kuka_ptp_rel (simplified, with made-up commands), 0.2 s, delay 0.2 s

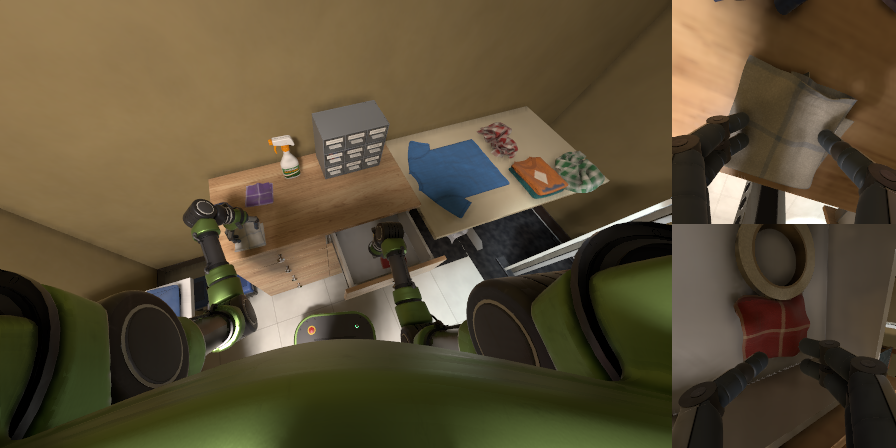R joints -2 -9 94 11 -88 77, 412 -255 100, 12 -47 -87, 22 -85 49, 30, tips 0 -24 146, 12 23 146, -12 23 146. L joints 23 7 91 40 -90 101, 509 329 185, 0 -1 -100, 53 -85 1, 68, tips 0 43 145, 12 -42 147, -12 -42 147. Torso joints 728. Base. Camera 95 -4 1015, 45 -4 -89, -8 -100 0

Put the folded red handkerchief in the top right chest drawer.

R: GRIP(29.9)
L: PTP_REL {A1 0.06, A2 -0.05, A3 0.12, A4 0.01, A5 -0.09, A6 0.00}
L: GRIP(68.0)
